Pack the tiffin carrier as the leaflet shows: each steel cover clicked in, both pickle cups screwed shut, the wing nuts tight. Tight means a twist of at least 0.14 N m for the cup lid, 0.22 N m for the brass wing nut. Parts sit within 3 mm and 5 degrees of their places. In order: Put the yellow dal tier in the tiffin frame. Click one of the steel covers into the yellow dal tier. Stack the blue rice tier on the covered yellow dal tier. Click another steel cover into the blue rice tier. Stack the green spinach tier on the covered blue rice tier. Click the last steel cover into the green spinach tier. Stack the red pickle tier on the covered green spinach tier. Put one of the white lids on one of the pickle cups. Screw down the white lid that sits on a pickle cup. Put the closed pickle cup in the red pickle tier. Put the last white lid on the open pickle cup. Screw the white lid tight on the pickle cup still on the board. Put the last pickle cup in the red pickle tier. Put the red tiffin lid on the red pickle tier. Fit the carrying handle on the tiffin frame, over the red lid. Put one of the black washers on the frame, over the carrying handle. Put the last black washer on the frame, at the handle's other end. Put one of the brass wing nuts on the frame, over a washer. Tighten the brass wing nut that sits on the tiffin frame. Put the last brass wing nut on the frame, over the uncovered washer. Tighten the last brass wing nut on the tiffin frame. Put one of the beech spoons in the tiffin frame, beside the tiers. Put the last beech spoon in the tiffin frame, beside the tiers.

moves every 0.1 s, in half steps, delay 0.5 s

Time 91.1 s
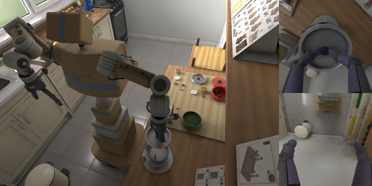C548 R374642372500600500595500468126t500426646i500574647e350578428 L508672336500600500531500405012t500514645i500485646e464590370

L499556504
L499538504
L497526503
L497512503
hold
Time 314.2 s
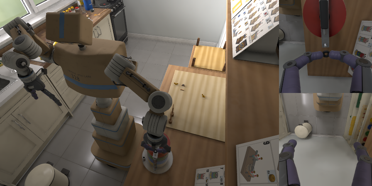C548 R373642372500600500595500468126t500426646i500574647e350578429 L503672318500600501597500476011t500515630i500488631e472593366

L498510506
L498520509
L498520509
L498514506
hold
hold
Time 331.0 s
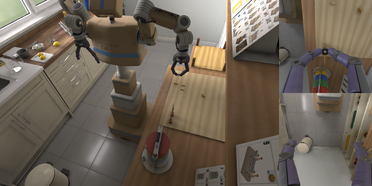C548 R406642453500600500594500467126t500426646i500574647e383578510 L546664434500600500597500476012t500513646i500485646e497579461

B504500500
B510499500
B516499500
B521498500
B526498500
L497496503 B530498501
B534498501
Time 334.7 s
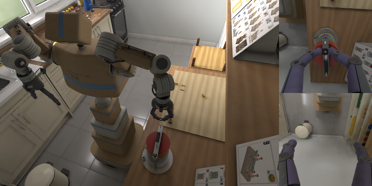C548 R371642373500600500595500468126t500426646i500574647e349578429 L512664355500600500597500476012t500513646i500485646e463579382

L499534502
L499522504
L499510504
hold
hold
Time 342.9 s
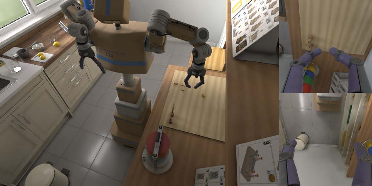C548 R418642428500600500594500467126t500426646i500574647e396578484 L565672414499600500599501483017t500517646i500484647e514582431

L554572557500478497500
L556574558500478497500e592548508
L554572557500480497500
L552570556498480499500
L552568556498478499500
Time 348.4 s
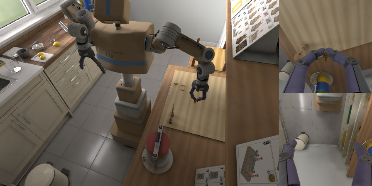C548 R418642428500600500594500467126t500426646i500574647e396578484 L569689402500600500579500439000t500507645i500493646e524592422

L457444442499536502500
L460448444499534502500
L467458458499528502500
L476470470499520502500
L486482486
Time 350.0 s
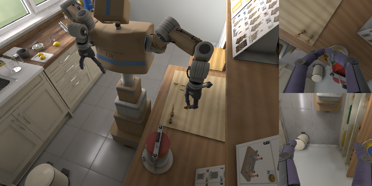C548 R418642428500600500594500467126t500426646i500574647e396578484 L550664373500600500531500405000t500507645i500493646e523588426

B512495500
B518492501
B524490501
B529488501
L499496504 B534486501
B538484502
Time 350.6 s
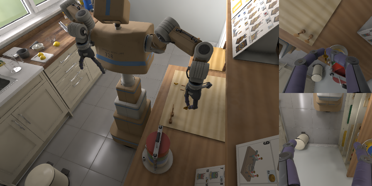C548 R418642427500600500594500467126t500426646i500574647e395578484 L549664372500600500531500405000t500507645i500493646e522588425

B540483502
B543482501
B545481501
B545481502
B544481502
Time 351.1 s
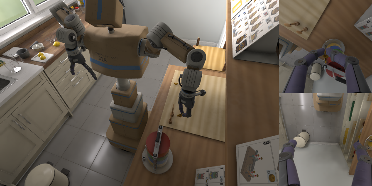C548 R407642415500600500595500468126t500426646i500574647e385578472 L538664360500600500531500405000t500507645i500493646e512588414

B542482501
B541483501
B537485501
B533486501
B528488501
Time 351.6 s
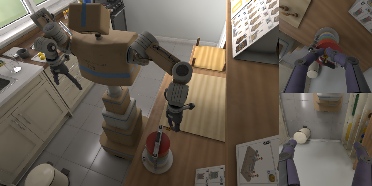C548 R391642395500600500595500468126t500426646i500574647e369578454 L522664342500600500532500405000t500507645i500493646e496588396

B523490501
B517493501
B510496500
B504498500
hold
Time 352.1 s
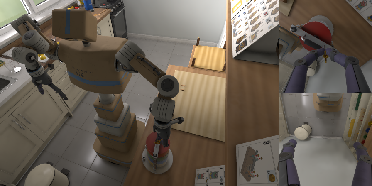C548 R377642379500600500595500469126t500426646i500574647e355578437 L509664326500600500532500405000t500507645i500493646e482588380

hold
hold
hold
L498512499
L503526497
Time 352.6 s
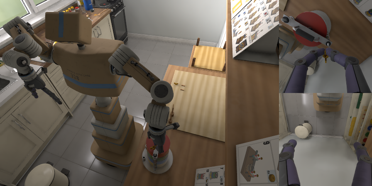C548 R373642374500600500595500469126t500426646i500574647e349578431 L505664321500600500532500405000t500507645i500493646e477588374

L507534495
L505534494
L503526497
L499518502
L499508504
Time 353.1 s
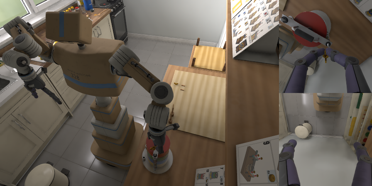C548 R372642374500600500595500469126t500426646i500574647e349578430 L505666321500600500532500405000t500507645i500493646e477588373

hold
hold
R499498504
hold
hold
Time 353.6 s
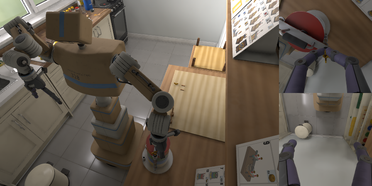C548 R373642374500600500595500469126t500426646i500574647e349578431 L506674319500600500533500405000t500507645i500493646e477593370

L497496503
hold
L497496503
L497496503
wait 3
L499498507
L499502507
L499504504
L499506504
L499506504
L497504503
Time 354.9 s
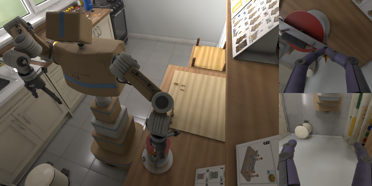C548 R373642374500600500595500469126t500426646i500574647e349578431 L506674319500600500532500405000t500507645i500493646e476593369

L497504503
L499506504
L499506504
L499504504
hold
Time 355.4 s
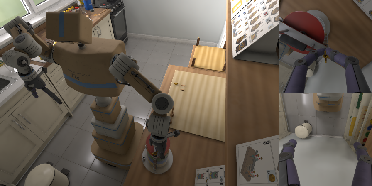C548 R373642374500600500595500469126t500426646i500574647e349578431 L506676320500600500532500405000t500507645i500493646e476594369

hold
Lt500489495i500517491
Lt500496499i500506498
Lt500501500i500499500
Lt500503500i500497500
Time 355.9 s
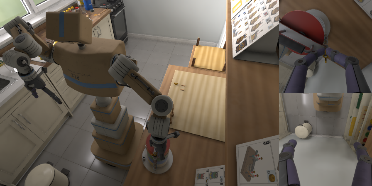C548 R373642374500600500595500469126t500426646i500574647e349578431 L506678319500600500532500405000t500507645i500493646e475595368

Lt500504500i500495500
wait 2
Lt500501499i500496500
Li500495500
Li500495501
L498496506t500503500i500490501
L498488506t500504501i500489502
L501480506t500507501i500485502
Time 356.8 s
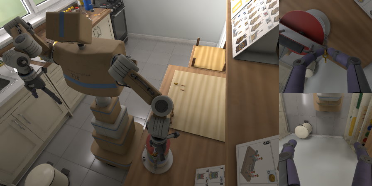C548 R373642374500600500595500469126t500426646i500574647e349578431 L506678319500600500533500405005t500513645i500491645e475595368

L499474504i500488502
L497476503500498500500t500507500i500491500
L489484501500486500500t500517500i500483500
L483492502500474500500t500527500i500476499
L479496501500468500500t500524500
L479496501500466500500i500487500
L480496502498466499500
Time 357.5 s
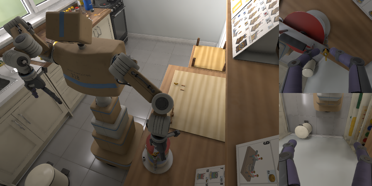C548 R373642375500600500595500469126t500426646i500574647e349578431 L506675320500600500533500405025t500519646i500478647e476594369

L480496502498468499500i500499500
L479498501500468500500
L479498501500468500500
L482496500499468502500
L482496500499466502500
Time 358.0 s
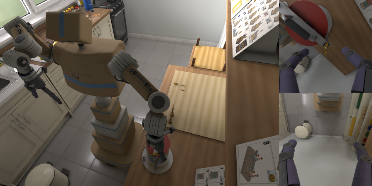C548 R373642374500600500595500469126t500426646i500574647e349578431 L503674319500600500553500415077t500547646i500453646e475592371

L480496502500466500500
L479496501500466500500
L479496501500468500500
L480496502500468500500
L480496502500468500500
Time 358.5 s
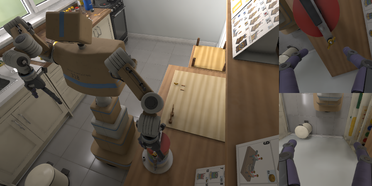C548 R373642374500600500595500469126t500426646i500574647e349578431 L498674318500600500576500435079t500548646i500452646e472590372

L482498500500470500500e492506494
L489506501500480500500
L495514503
L497520503
L499518504
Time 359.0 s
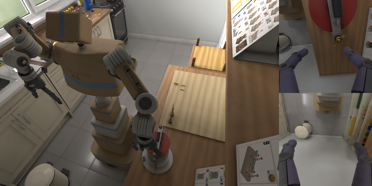C548 R373642374500600500595500469126t500426646i500574647e349578431 L493674318500600500592500461079t500548646i500452646e471588373

L499508504
L497500503498500499500
hold
hold
L492496506
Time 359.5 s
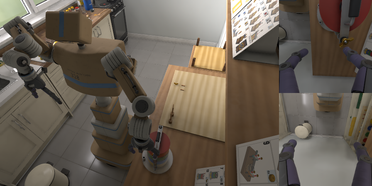C548 R373642374500600500595500469126t500426646i500574647e349578430 L490677317500600500597500476079t500548646i500452646e469590372

L485496511
L483496517
L485496524
L490496531
L500496538
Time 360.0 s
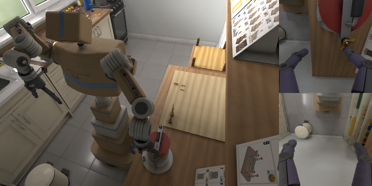C548 R373642374500600500595500469126t500426646i500574647e349578430 L490678317500600500597500476079t500548646i500452646e468590371

L514498537t500498500
L523498529
L530498514
L533498501
L527498489t500504500
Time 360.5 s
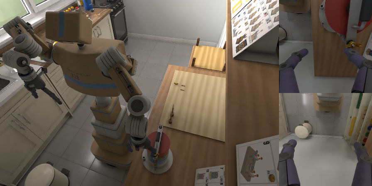C548 R373642374500600500595500469126t500426646i500574647e349578431 L487678320500600499597500474081t500550646i500452646e464588374

L518498478
L507498472t500506500
L498496470
L486496473t500505500
L475496480
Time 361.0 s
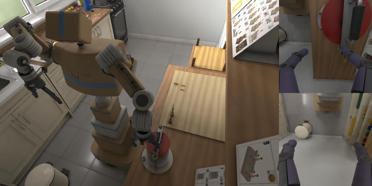C548 R373642375500600500595500469126t500426646i500574647e349578430 L493678325500600500597500475076t500545646i500452646e465587375

L468496495
L465496505t500498500
L470496517t500496500
L477496528t500494501
L488496534t500493501
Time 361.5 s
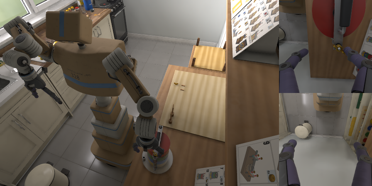C548 R373642374500600500595500469126t500426646i500574647e349578430 L495678318500600500597500476082t500551646i500452646e470590371

L500498538t500492501
L515500541t500492500
L526498532
L531498515t500500499
L531498500t500503500
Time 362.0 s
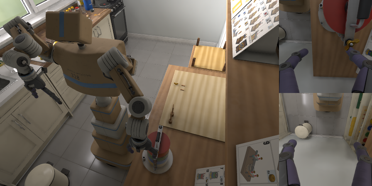C548 R373642374500600500595500469126t500426646i500574647e349578431 L487678319500600499597500475085t500554646i500452646e465589373

L526498487t500505500
L519498480t500507500
L509498474t500508500
L497498472t500508500
L486496473
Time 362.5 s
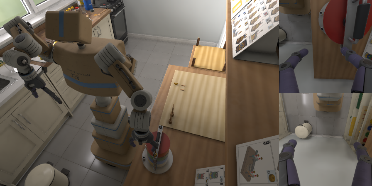C548 R373642375500600500595500469126t500426646i500574647e349578431 L491678326500600499597500475074t500543646i500452646e464587375

L475496480
L468496492
L465496505
L470496517t500497500e475502503
L477496528t500495500e470502502
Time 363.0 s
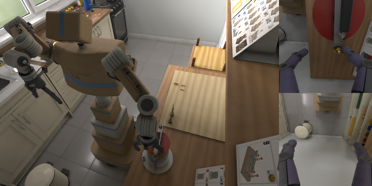C548 R373642375500600500595500469126t500426646i500574647e349578430 L495679320500600500597500476080t500549646i500452646e470590372

L488496534t500493500e473498504
L501498540t500492500
L515498541t500492501
L525496533
L531498515
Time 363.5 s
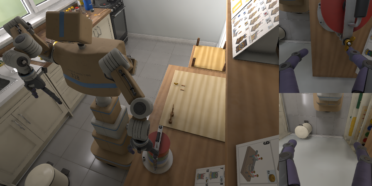C548 R373642374500600500595500469126t500426646i500574647e349578431 L489679318500600500597500476086t500555646i500452646e466590372

L531500500t500503500
L527500486t500505500
L518498478t500506500
L507498475t500507500
L497496472t500506499
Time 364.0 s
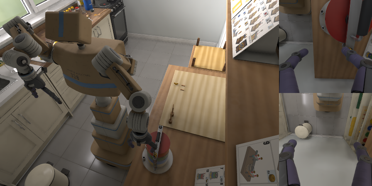C548 R372642375500600500595500469126t500426646i500574647e349577431 L489678325500600499597500475075t500544646i500452646e461588374

L485496475t500505499
L475496480
L468496492t500501500
L466496503
L469496516t500497501
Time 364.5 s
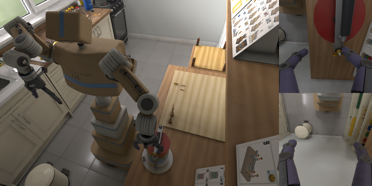C548 R373642375500600500595500469126t500426646i500574647e349578430 L495679322500600500597500476077t500546646i500452646e468591371

L476496527t500495501
L488498534t500493501
L500498541t500492500
L514498543t500492500
L525498533
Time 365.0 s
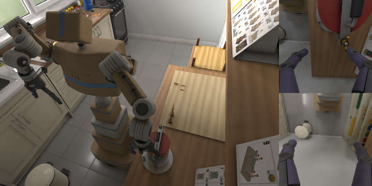C548 R373642374500600500595500469126t500426646i500574647e349578430 L490679317500600500597500476085t500554645i500452646e466592370

L533498517
L533498501
L524498489t500504500
L515498484t500505500
L508498484t500507500
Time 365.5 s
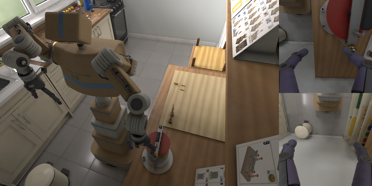C548 R372642374500600500595500469126t500426646i500574647e349577431 L488679324500600499597500474077t500546646i500452646e461589374

L503498484t500507500
Lt500506500
L497496497t500505500
hold
hold
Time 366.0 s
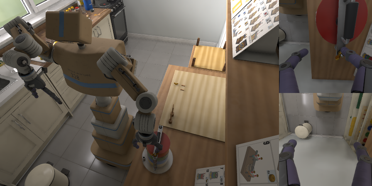C548 R373642374500600500595500469126t500426646i500574647e349578430 L495679324500600500597500476075t500544646i500452646e466590372

Lt500501500
L499496502
L497496497t500499500
L495496493
L495496491
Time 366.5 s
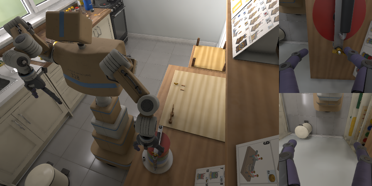C548 R373642374500600500595500469126t500426646i500574647e349578430 L495679321500600500597500476082t500550646i500452646e468591371

L495496491t500499500
L492496494
L489498494t500498500
L488498495
L487498497
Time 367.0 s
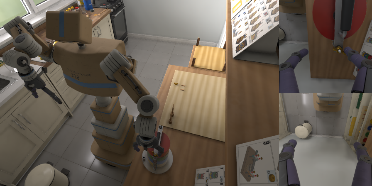C548 R373642374500600500595500469126t500426646i500574647e349578430 L495679320500600500597500476081t500550646i500452646e468591371

L487496500t500497500
L486496501
L485496503t500496500
L485496506
L485496509t500495500
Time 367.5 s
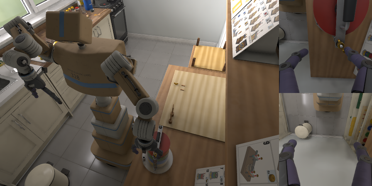C548 R373642374500600500595500469126t500426646i500574647e349578430 L493679318500600500597500476081t500550646i500452646e469592370

L487498510
L487498510
L487496513t500494500
L489496514
L490496515
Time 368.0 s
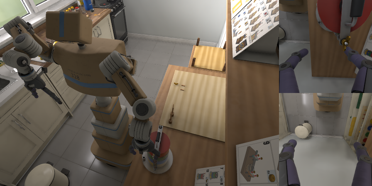C548 R373642374500600500595500469126t500426646i500574647e349578430 L491679317500600500597500476081t500550646i500452646e467592370

L493496518t500494500
L495496519
L496496520t500494500
L499498520
L502498520
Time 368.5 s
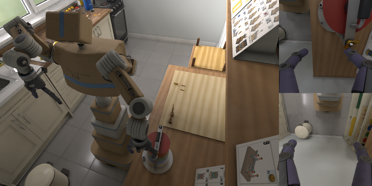C548 R373642374500600500595500469126t500426646i500574647e349578431 L488679319500600500597500475081t500549646i500452646e464591371

L504498521
L499496502500500500500
Lt500497500
Lt500501500
L499498504t500504500
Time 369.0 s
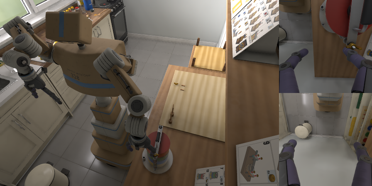C548 R373642374500600500595500469126t500426646i500574647e349577431 L487679321500600499597500474079t500547646i500452646e462590373

Lt500504500
Lt500504500
L499494502t500501500i500502500
L499490502t500499500
L499482502t500497500i500504500
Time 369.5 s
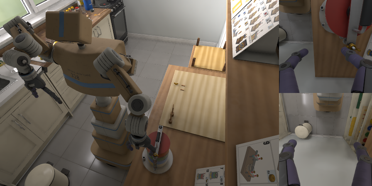C548 R373642375500600500595500469126t500426646i500574647e349577431 L487679321500600499596500474075t500544646i500452646e462590373

L497474500t500488499i500517499
L501474498500494500500t500492500i500509500
L511482499500480500500t500489500i500512500
L518492500500470500500t500489501i500512501
L520496501500468500500t500489500
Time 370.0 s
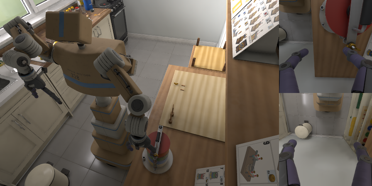C548 R373642374500600500595500469126t500426646i500574647e349578430 L487678321500600499597500474078t500548646i500453646e462590373

L520498501500466500500t500488500i500512500
L520498501498466499500t500495499i500505499
L518496500498466499500t500486496i500520493
L518496500500466500500t500495500i500504500
L520496501500468500500t500497501
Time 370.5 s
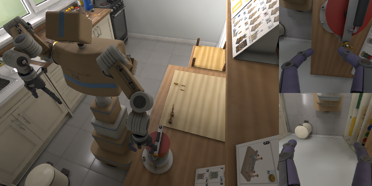C548 R373642374500600500595500469126t500426646i500574647e349578430 L489674320500600499599500486050t500534646i500468647e466588374

L520496501499468502500t500498500i500503500
L520496501500468500500t500501501i500497501
L519498502500468500500
L520496501498466499500
L520496501498466499500i500498501
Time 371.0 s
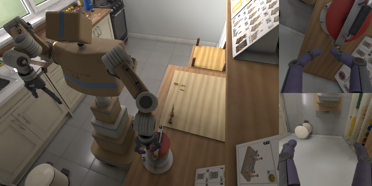C548 R373642374500600500595500469126t500426646i500574647e349578430 L495674319500600499598500518014t500517644i500487644e471588373

L514500501500474500500
L506510502500486500500
L500516503
L499516502
L497514503
